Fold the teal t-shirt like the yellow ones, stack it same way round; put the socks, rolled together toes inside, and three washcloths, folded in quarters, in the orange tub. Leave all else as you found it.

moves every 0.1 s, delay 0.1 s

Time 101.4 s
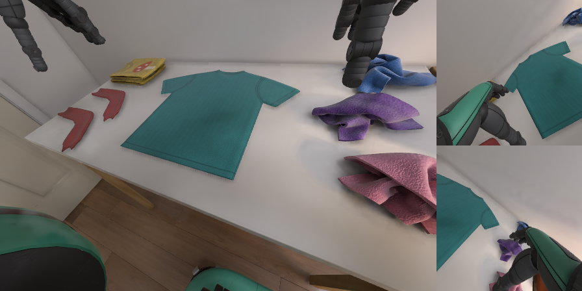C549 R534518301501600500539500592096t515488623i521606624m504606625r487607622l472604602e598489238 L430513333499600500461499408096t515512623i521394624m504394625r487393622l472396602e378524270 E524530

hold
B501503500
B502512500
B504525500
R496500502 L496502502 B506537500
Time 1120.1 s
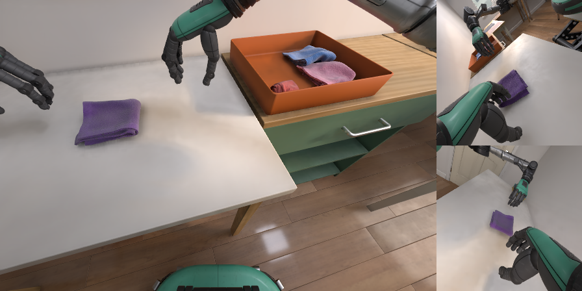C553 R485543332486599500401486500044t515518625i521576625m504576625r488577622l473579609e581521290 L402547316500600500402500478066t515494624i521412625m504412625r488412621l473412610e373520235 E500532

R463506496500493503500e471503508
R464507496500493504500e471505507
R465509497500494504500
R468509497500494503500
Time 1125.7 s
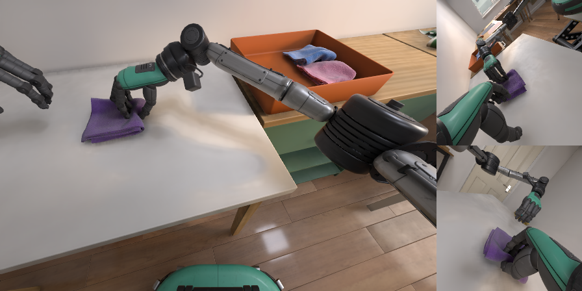C553 R447563328455589490414453479015t515529625i521559627m504559626r487557622l472558609e555543293 L402547316500600500402500478066t515494624i521412625m504412625r488412621l473412610e373520235 E500532

Ri500498499m500493499r500493499l500495500
Rm500493499l500495500
Rt500508499i499494498m501497498r500498499l500499500
Rt502521494i499487495m501493496
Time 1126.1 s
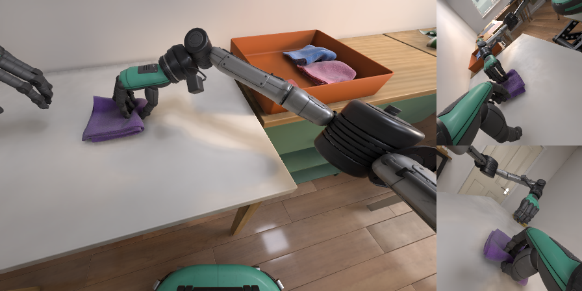C553 R447563328452587489415451480015t515528624i521559626m503556627r487551622l472552609e556545293 L402547316500600500402500478066t515494624i521412625m504412625r488412621l473412610e373520235 E500532

Rt503533487i499480492m501490494l500501500
Rt504535484i499480491m501488494
Rr501498500l500499500
Rt503533485i496481492r501497500
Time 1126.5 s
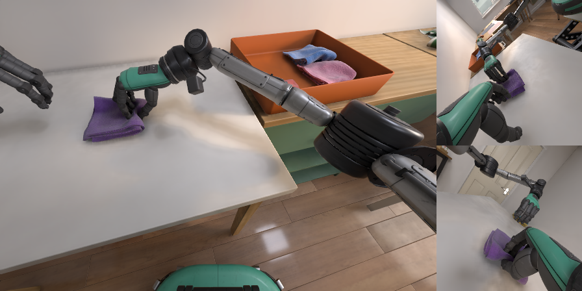C554 R447564328452587489415451480008t517532624i523555625m504555625r487551622l472552609e556545292 L402547316500600500402500478066t515494624i521412625m504412625r488412621l473412610e373520235 E500532

Rt502533485m500488495l500498500
Rt502534485r500497499
Rt501535484m500487495r500496499l500498500
R500502499
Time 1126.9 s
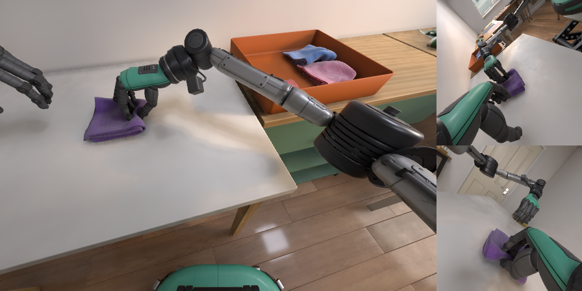C554 R447564328452587489415451480007t519532624i528553625m504554625r487550622l472550609e556545292 L402547316500600500402500478066t515494624i521412625m504412625r488412621l473412610e373520235 E500532

R499498499500499499500t501536484
R497492498500499498500i491482492m501488494
R495487498500500497500
R495483499501500496500t500537483m502488494
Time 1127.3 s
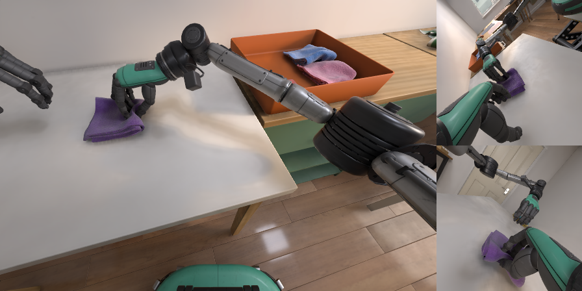C554 R446561328454588489415452479006t519532624i527554626m503553626r487547622l472549609e555544293 L402547316500600500402500478066t515494624i521412625m504412625r488412621l473412610e373520235 E500532

R496480500501500496500i492480491e495480503
R498479500501501497500m501487494
R499478500501502497500t501537483
R501478501500502497500i495478490
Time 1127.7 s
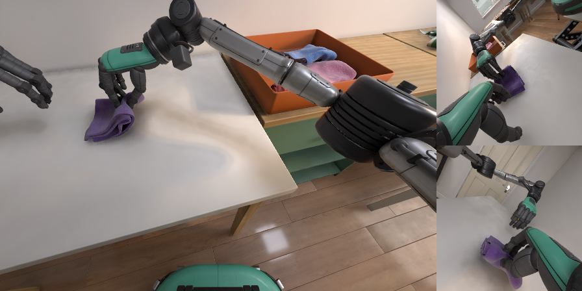C554 R445553328458590490412457480006t517532624i524554626m503552626r487547622l472549609e553536294 L402546316500600500402500478066t515494624i521412625m504412625r488412621l473412610e373520235 E500532

R501478502500503497500t503538482
R502479503501503498500i496477490m504488494
R503480503501503498500
R504482504500503498500m503487494
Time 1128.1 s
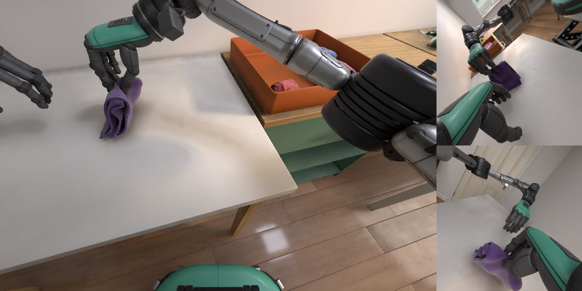C554 R446544329461592493410460483005t517532625i522554626m503552626r487547622l472549609e553530294 L402546316500600500402500478066t515494624i521412625m504412625r488412621l473412610e373520235 E500532

R504484504500502498500
R503488503500502498500t503539482
R502493501m504487494
Ri497477490
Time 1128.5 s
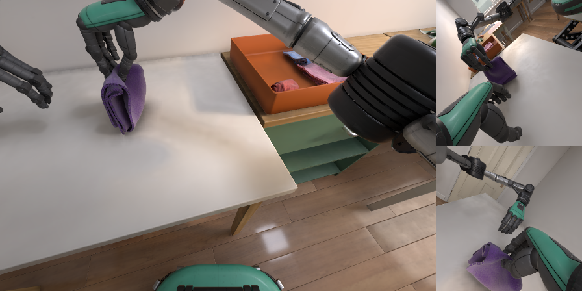C554 R447538331463593494408463486005t516532625i522553626m501551626r487547622l472549609e552526295 L402547316500600500402500478066t515494624i521412625m504412625r488412621l473412610e373520235 E500532

Rt504540482
Ri497476489m504487493
Rt504542481m504487493
hold
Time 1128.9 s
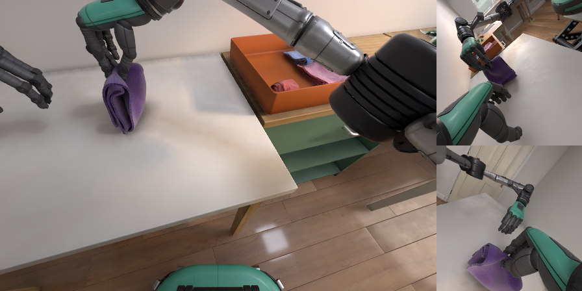C554 R447538330463593494408463486005t516531625i521552626m501551626r487547622l472549609e553525295 L402547316500600500402500478066t515494624i521412625m504412625r488412621l473412610e373520235 E500532

hold
Ri497476489
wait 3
Rm504486493
hold
R502497501500501500500
R506492504501503500500e507492500 L499498499500499500500
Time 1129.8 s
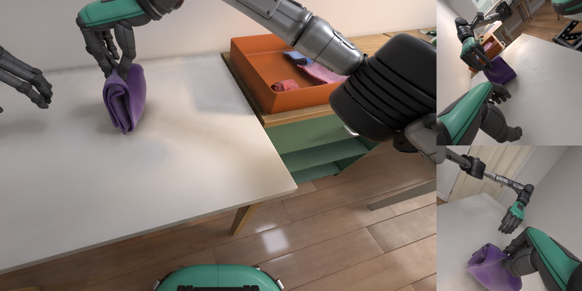C554 R447538330463593494408463486005t517532626i522553626m503551627r487547622l472549609e553525295 L402547316500600500402500478066t515494624i521412625m504412625r488412621l473412610e373520235 E500532

R510486507501506499500 L498497498500497500500
R512483508500507499500 L497496497501497499500
R513482509500508499500 L497497497501497499500
R514481510500509499500 L497497497500497499500
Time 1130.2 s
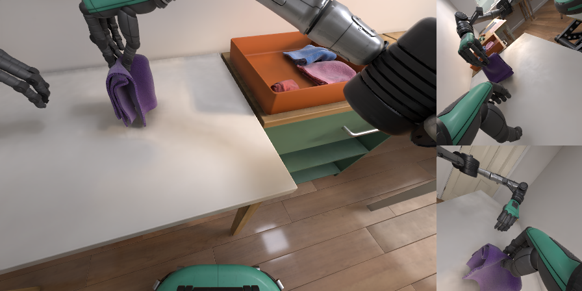C554 R450534333464593497407464491005t516532626i522553626m503551627r487547622l472549609e556522295 L401546316500600500403500475066t515494624i521412625m504412625r488412621l473412610e373521233 E500532

R516481511500509499500 L497497497500497500500
R517482512500509499500 L497496496500496500500
R519484514501510499500 L496496496500496499500
R521487515501511499500 L495497496500496499500
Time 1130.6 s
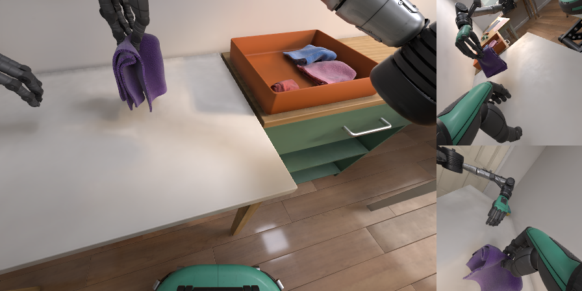C554 R458526338465594502406465505005t516532626i522552626m503551627r487547622l472549609e561517294 L400545314501600501405501470066t515494624i521412625m504412625r488412621l473412610e373522231 E500532

R522489516500511500500e518490496 L495497496500495499500
R524491517500511500500 L496496495501495499500
R526492518500512500500 L495496495501495499500
R528492518500512500500 L495496495500494499500
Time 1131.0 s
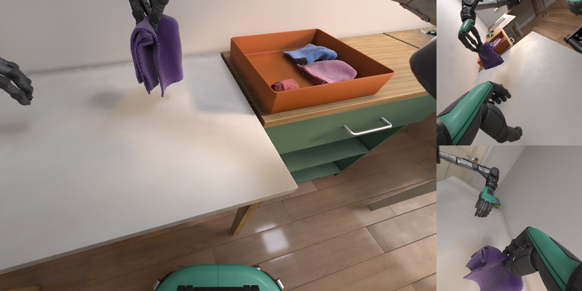C554 R467521346466594508408465520005t515532626i522552626m503552627r487547622l472549609e569513292 L398543312503600501407503463066t515494624i521412625m504412625r488412621l473412610e372524229 E500532

R529493519500512500500 L495497495500494499500
R530493520501512500500 L494497494501494499500
R531493521501512500500e517494493 L494497494501494499500
R532494522500513500500e515493493 L494497494500494499500
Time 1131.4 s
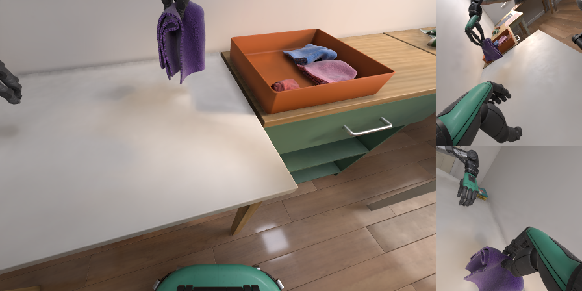C554 R480518354468594514414465536005t514532626i522552626m503552628r487548622l472549609e576511290 L395542310504600502411505455066t515494624i521412625m504412625r488412621l473412610e372527225 E500532

R532495522500513500500e513494494 L494496494500494499500
R532496522500513500500e512495494 L494496494501493499500
R532497522500513501500 L494497494501493499500
R533497522501513501500 L494497493500494499500
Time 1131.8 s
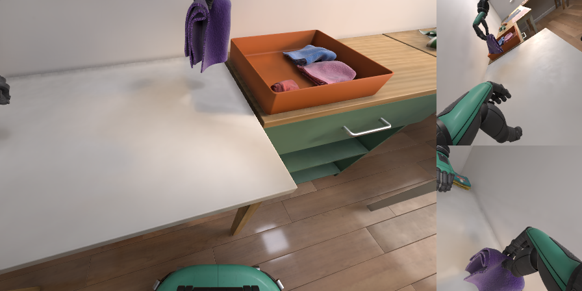C553 R493517364471594520422465552005t513532625i522551626m503552628r487548622l472549609e582509288 L393541308505600504416506447066t515494624i521412625m504412625r488412621l473412610e372530222 E500532

R533500522501513500500 L495498493500494499500
R533499522501513500500 L495497494501494499500
R533499522500513500500 L494497494501494499500
R533500521500513500500e506495496 L494497493501494499500
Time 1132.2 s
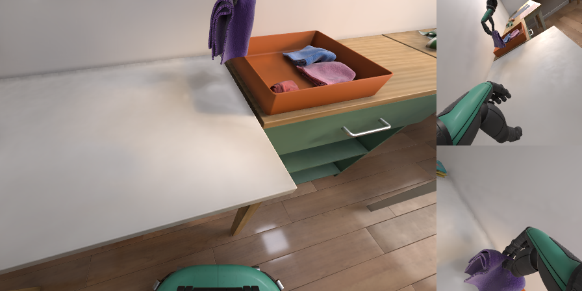C553 R508516374474593526434463565005t512532625i522551626m503553628r487548622l472549609e586509286 L390540306506600505421508439066t515494624i521412625m504412625r488412621l473412610e372534218 E500532

R533500521501513500500 L494497493501493499500
R532500520501513500500 L495497494501494499500
R531500520501513500500 L495497494501494499500
R528501519501512500500 L495498494500494499500
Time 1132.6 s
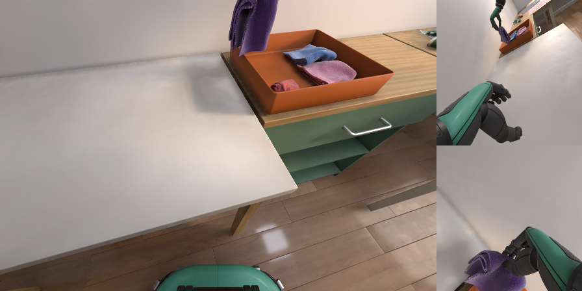C554 R521516383479593530446463575005t511532625i522551626m503553628r487549622l472549609e589508284 L388539303507599507427510433066t515494624i521412625m504412625r488412621l473412610e373537215 E500532

R525501519500512500500 L495498494500494499500
R522502518500512500500 L495498494501495499500
R520504518501511500500 L495498494501495499500
R519508518501511500500t509542481 L496498494501495499500
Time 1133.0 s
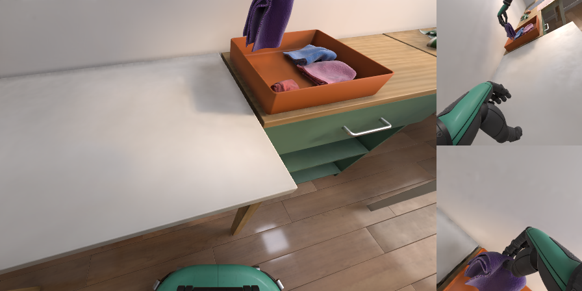C554 R532517391484593533460463584005t510532625i522550626m503553628r487549623l472549609e588507284 L386538301508599509433512426066t515494624i521412625m504412625r488412621l473412610e373540212 E500532

R516514517500510500500e494500503 L497497495501495500500
R511518515500509499500 L496498496501495500500
R507520511501508499500 L496498496500496499500
R503521507501505500500 L497498496500497499500
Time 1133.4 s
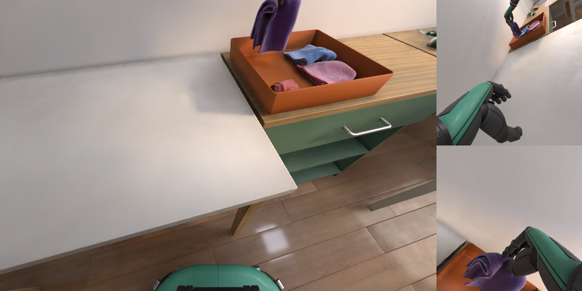C554 R540523400490593536474463589005t509532625i522550625m503553628r487549623l472549609e585508286 L384537299508599511440514421066t515494624i521412625m504412625r488412621l473412610e374542210 E500532

R501520504 L498498496500497500500
R500520502 L499498496
R500516500 L499499497500499500500
R500508500 L500499499500499500500
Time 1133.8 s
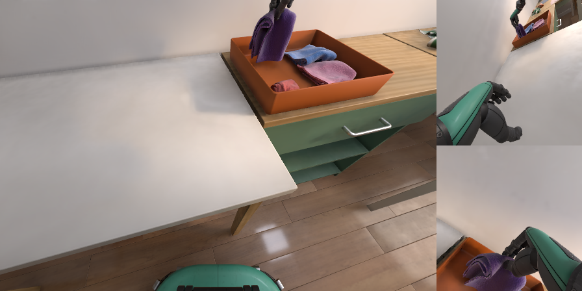C554 R541532402491593537478462590005t509532625i522550625m503553628r487550623l472549609e586512286 L383536297508599512443514419066t515494624i521412625m504412625r488412621l473412610e375543209 E500532

hold
hold
hold
hold
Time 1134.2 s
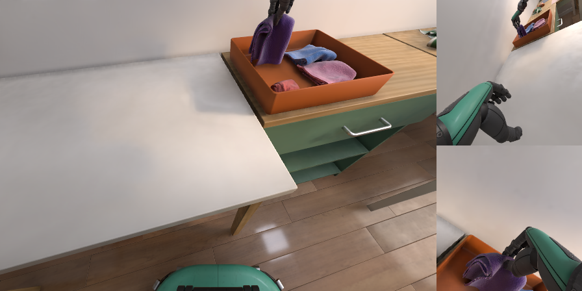C554 R541534402491592537478462590005t509532625i522550625m503553628r487550623l472549609e586513286 L383536297508599512444514418066t515494624i521412625m504412625r488412621l473412610e375543209 E500532

hold
hold
hold
hold
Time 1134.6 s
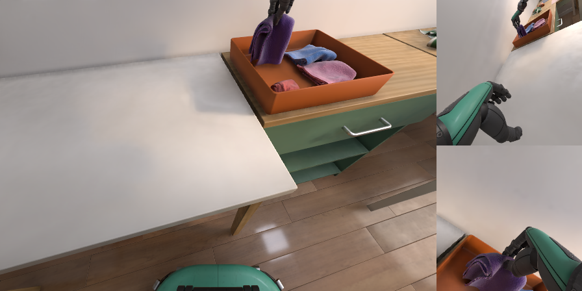C554 R541534402491592537478462590005t509532625i522550625m503553628r487550623l472549609e586513286 L383536297508599512444514418066t515494624i521412625m504412625r488412621l473412610e375543209 E500532

hold
R499498504502500501500
R497496508504500501500
R497496510506501501500
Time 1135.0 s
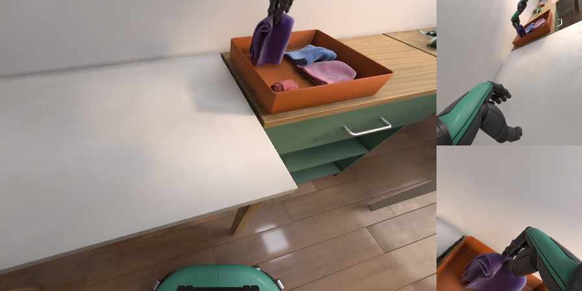C554 R541534403490592539478460589005t509532625i522550625m503553628r487550623l472549609e586513287 L383536297508599512444514418066t515494624i521412625m504412625r488412621l473412610e375543209 E500532

R497496509508501502500
R498498505508500502500r502493497 L500500499
R500500501507500502500e508500497
R502505495506500501500
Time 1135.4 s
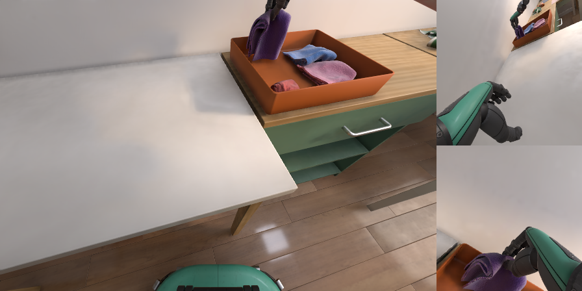C554 R539533407488587548480451585005t509532625i522550626m503554629r487549623l472549609e586514287 L383536297508599512444514418066t515494624i521412625m504412625r488412621l473412610e375543209 E500532

R502508490504500501500
R503509488502500501500
R504508488
R504508488
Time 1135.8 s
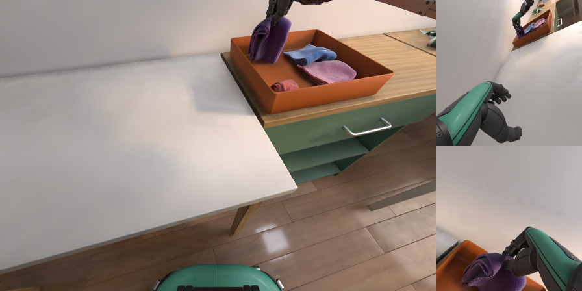C554 R540536403487584552480446582005t509532625i522550626m503554629r487549623l472549609e592515284 L383536297508599512444514418066t515494624i521412625m504412625r488412621l473412610e375543209 E500532

R503508487
R503507487
R503506487
R503507488
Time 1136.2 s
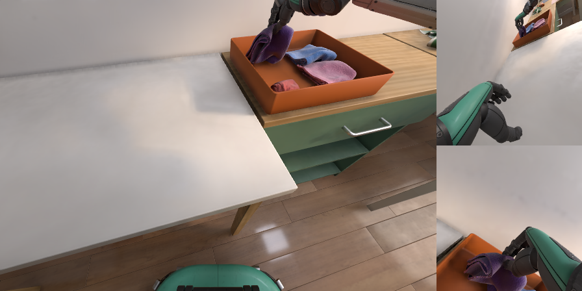C554 R542539397487584552480446582005t509532625i522550626m503554629r487549623l472549609e598517281 L383536297508599512444514418066t515494624i521412625m504412625r488412621l473412610e375543209 E500532

R503507489
R503507490
R502507490499500500500
R502507491
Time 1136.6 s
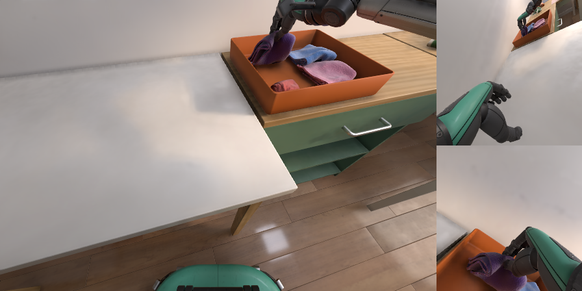C554 R543542392487584552480446582005t509532625i522550626m503554629r487549623l472549609e602518278 L383536297508599512444514418066t515494624i521412625m504412625r488412621l473412610e375543209 E500532

R501507492
R502506494
R501505495499500500500
R501503497
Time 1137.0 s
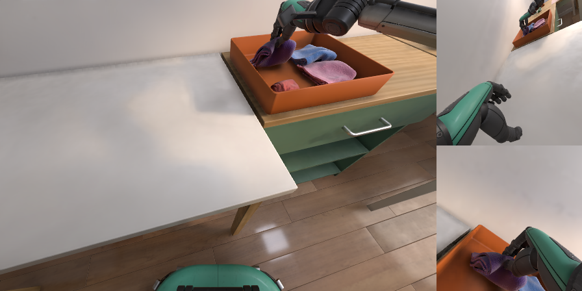C554 R544545389487585552480447582005t509532625i522550626m503554629r487549623l472549609e604520276 L383536297508599512444514418066t515494624i521412625m504412625r488412621l473412610e375543209 E500532

hold
hold
hold
R501502497
R501505495
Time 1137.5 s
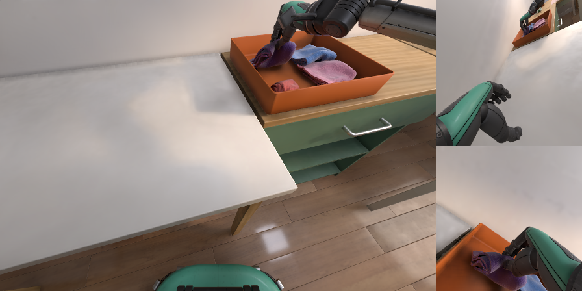C554 R544546389487585551480448583005t509532625i522550626m503554629r487549623l472549609e605520275 L383536297508599512444514418066t515494624i521412625m504412625r488412621l473412610e375543209 E500532

R502507493
R502508493
R502510492
R502512492e505501495
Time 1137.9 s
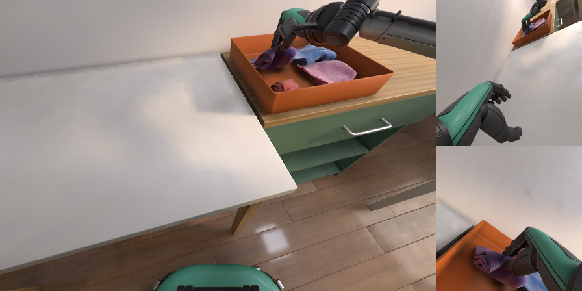C554 R544549386488585551480448583005t509532625i522550626m503554629r487549623l472549609e607522274 L383536297508599512444514418066t515494624i521412625m504412625r488412621l473412610e375543209 E500532

R502513492499500499500e504501496
R502512492
R502514492
R501512493
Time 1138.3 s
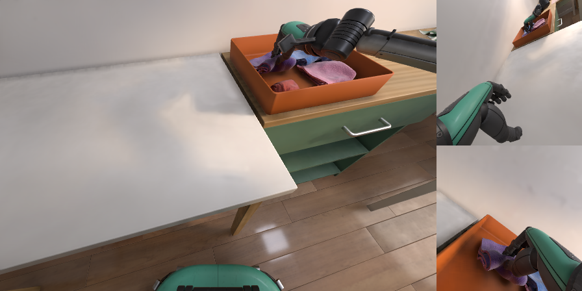C553 R545554383488586550480449583005t509532625i522550626m503554629r487549623l472549609e609523272 L383537297508599512444514418066t515494624i521412625m504412625r488412621l473412610e375543209 E500532

R501512494
R502510495
R501510495
R501508496
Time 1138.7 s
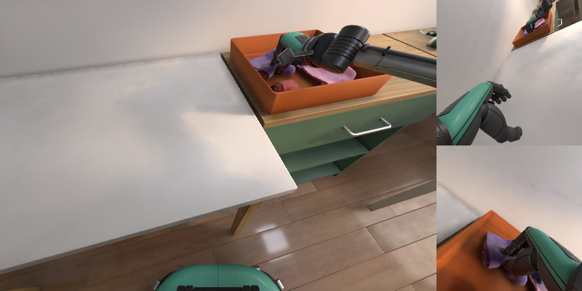C554 R546560380488586550480449583005t509532625i522550626m503554629r487549623l472549609e611526270 L383537297508599512444514418066t515494624i521412625m504412625r488412621l473412610e375543209 E500532

R501505498
hold
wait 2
R500502500499500500500t510541481i497480490m502484491r501495497l500501500
R500501500497500500500t508525491i499494497m501497496r499506500l497509502
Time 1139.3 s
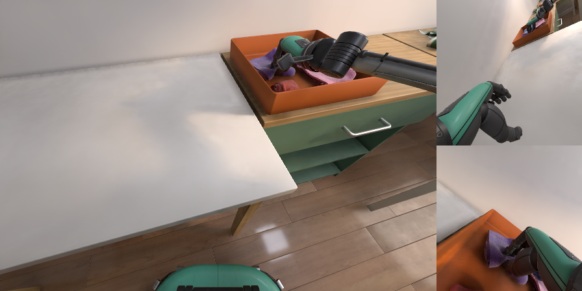C553 R546561379488586550480448583005t509532625i522550626m503554629r487549623l472549609e611527269 L383537297508599512444514418066t515494624i521412625m504412625r488412621l473412610e375543209 E500532

R500501500494501499500t505496499i500518501m499514498r499524502l497525503
R500500500492501499500t505478499i500530501m498526498r500531500l500533500
R500499501491500498500t506473499i499530499m499529498r500531498l503527498
R500498500491499498500t503476499i498523497m500520497r501517497l503515497e493487507
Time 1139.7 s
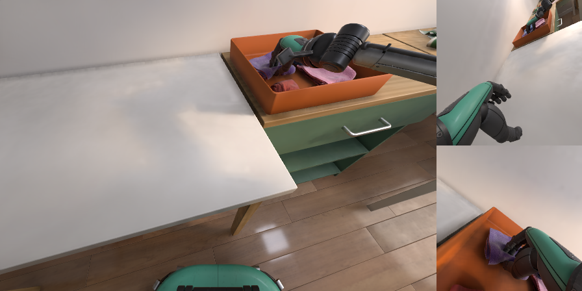C554 R546562379489589544480455587023t513528624i522565627m504567627r486569624l469571612e610525271 L383537297508599512444514418066t515494624i521412625m504412625r488412621l473412610e375543209 E500532

R501498500491500498500t501487499i499510498m499508498l501507498
R500498500492500498500t500492500i500503500m500501499
R500498500493500498500t499497500m500499500l500502500
R500498499494500499500t499502501
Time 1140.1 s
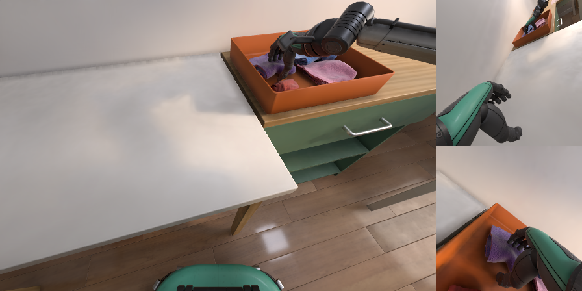C554 R546561379492594533478466591065t516506624i521586625m504586625r487585621l472586609e607520273 L383536297508599512444514418066t515494624i521412625m504412625r488412621l473412610e375543209 E500532

R500498499495500499500t499504500
R500498499495500499500
R499498499496500499500t500502500
R500498499497500499500
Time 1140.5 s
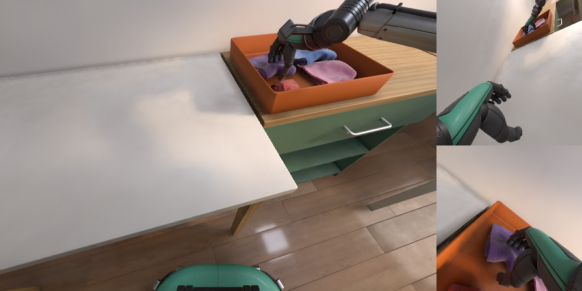C554 R546561378494597524478475594063t515508624i521586625m504586625r487586621l472588609e605518275 L383536297508599512444514418066t515494624i521412625m504412625r488412621l473412610e375543209 E500532

hold
R501498499498500500500
R500497499498500500500
R500496499498500499500
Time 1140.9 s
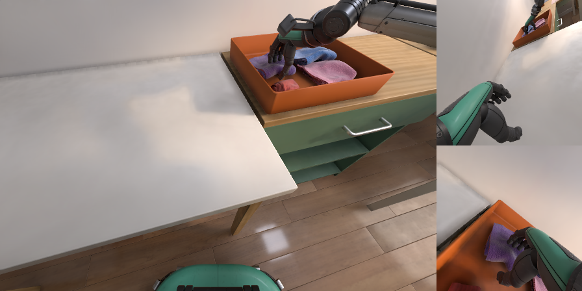C554 R547560378495598520477479595062t515508624i521586626m504586625r487586621l472588609e604518275 L383536297508599512444514418066t515494624i521412625m504412625r488412621l473412610e375543209 E500532

R500495499498500499500
R500494499497500500500e497493501
R500492499
R500489500498500499500
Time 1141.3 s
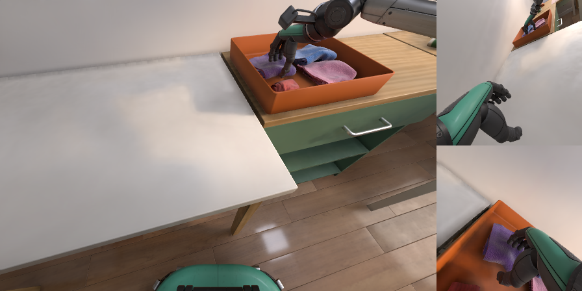C554 R547559377495598517477483596062t515508624i521586626m504586625r487586621l472588609e603516276 L383536297508599512444514418066t515494624i521412625m504412625r488412621l473412610e375543209 E500532

R500486500497500499500
R500483500
R499480500498500499500
R500477500498500499500
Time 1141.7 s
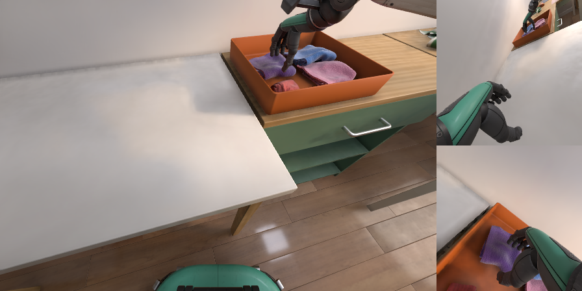C554 R547553377496599514477486596062t515508624i521586626m504585625r487586621l472588609e602514277 L383537297508599512444514418066t515494624i521412625m504412625r488412621l473412610e375543209 E500532

R500476500498500500500
R500477500498500500500
R500479500
R500483500
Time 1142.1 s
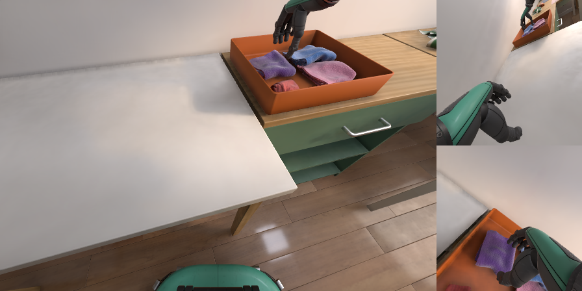C553 R547545377497599511477489597062t515508624i521586626m504585625r487586621l472588609e599511278 L383537297508599512444514418066t515494624i521412625m504412625r488412621l473412610e375543209 E500532

R500490499
hold
hold
hold
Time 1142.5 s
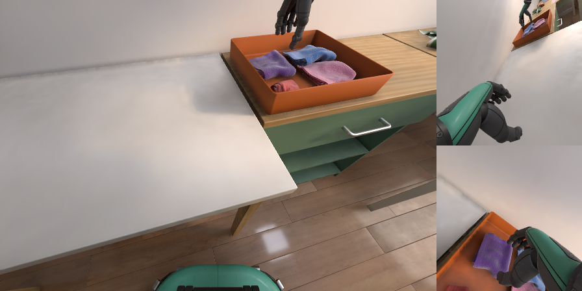C554 R547539377497599510477489597062t515508624i521586626m504585625r487586621l472588609e599509278 L383537297508599512444514418066t515494624i521412625m504412625r488412621l473412610e375543209 E500532

R507500502501500500500t500505500i500495500m500495500r500495500l500496500e503499497
R515500503502500500500e506498495
R521500504503500501500l500496500
R523501504504500501500t500507500i500497500
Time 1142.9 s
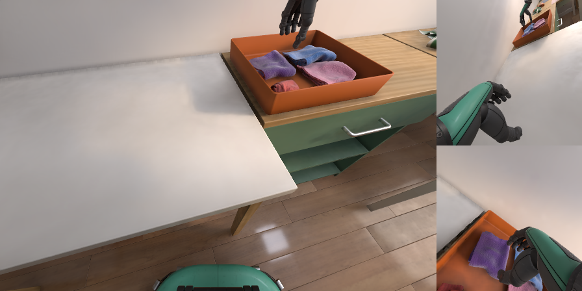C553 R551539378497599512477487596054t515512624i521581626m504581625r487581621l472584610e600509277 L383537297508599512444514418066t515494624i521412625m504412625r488412621l473412610e375543209 E500532

R526502505505500501500t500501500i500499500
R528501506505500501500
R529502506505500501500
R530503506505500501500
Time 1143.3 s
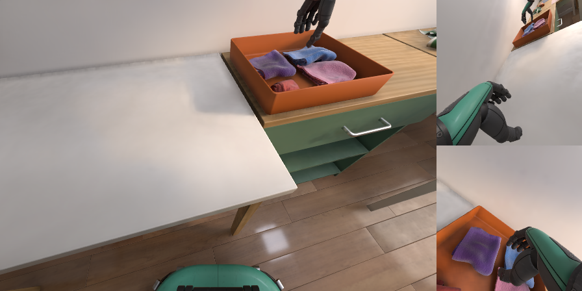C554 R562539381495598519477480595051t515514624i521580626m504581625r487581621l472583610e605512274 L383537297508599512444514418066t515494624i521412625m504412625r488412621l473412610e375543209 E500532

R530504506506500501500
R530505507506500502500
R528507508506500502500e508506493
R526508509505500501500
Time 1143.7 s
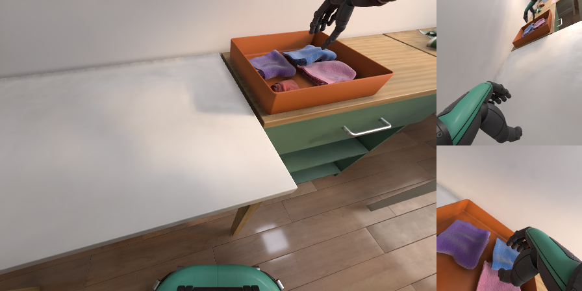C554 R573541384494596526477473594051t515514624i521580626m504581625r487581621l472583610e609516270 L383537297508599512444514418066t515494624i521412625m504412625r488412621l473412610e375543209 E500532

R524508508505500501500
R522508508505500501500
R520508507504500501500
R515506506503500501500
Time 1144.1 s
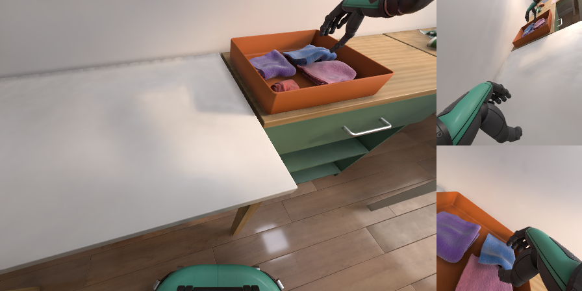C554 R585545388492594534478465591051t515514624i521580626m504581625r487581621l472583610e611519268 L383536297508599512444514418066t515494624i521412625m504412625r488412621l473412610e375543209 E500532

R508504503
R503501501501500500500
hold
hold
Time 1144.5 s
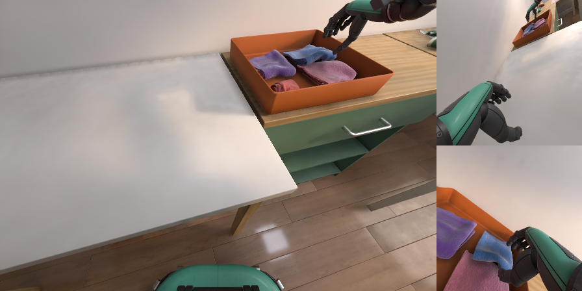C554 R588546390491593536478463590051t515514624i521580626m504581625r487581621l472583610e612521268 L383536297508599512444514418066t515494624i521412625m504412625r488412621l473412610e375543209 E500532

hold
R498500499 B500499500
R497499498 B501497501
R497499496500501500500 B503495501
R496500495 B504493502
